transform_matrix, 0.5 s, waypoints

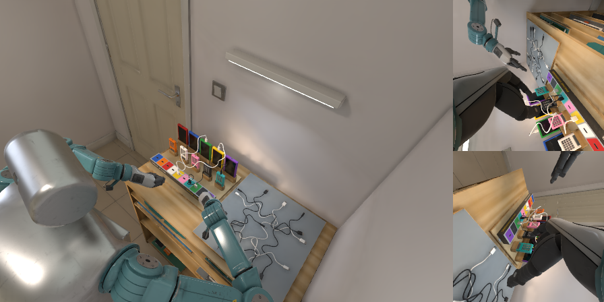R 469 -221 979, 58 -18 -79, 30 95 0, 72, tips 15 -12 123, 15 105 123, 6 44 75. L 425 36 1023, 79 2 -62, -3 100 0, 16, tips 15 -25 124, 15 -68 125, 6 -44 74. Base. Camera -15 -455 1843, 64 28 -71, 48 -87 9
right matrix: -0.758 0.303 0.578 0.469 0.240 0.953 -0.185 -0.221 -0.607 -0.001 -0.795 0.979; gripper: 0.072; thumb: 0.015 -0.012 0.123; index: 0.015 0.105 0.123; middle: 0.006 0.044 0.075
left matrix: -0.616 -0.029 0.787 0.425 -0.018 1.000 0.023 0.036 -0.787 0.000 -0.616 1.023; gripper: 0.016; thumb: 0.015 -0.025 0.124; index: 0.015 -0.068 0.125; middle: 0.006 -0.044 0.074
base: 0.000 0.000 0.000

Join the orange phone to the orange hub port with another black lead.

right matrix: -0.755 0.323 0.570 0.463 0.257 0.946 -0.196 -0.225 -0.603 -0.001 -0.798 0.979; thumb: 0.016 -0.012 0.123; index: 0.015 0.105 0.124; middle: 0.006 0.044 0.074
left matrix: -0.616 -0.029 0.787 0.426 -0.018 1.000 0.023 0.036 -0.787 0.000 -0.617 1.023; gripper: 0.017
base: 0.000 -0.008 0.030
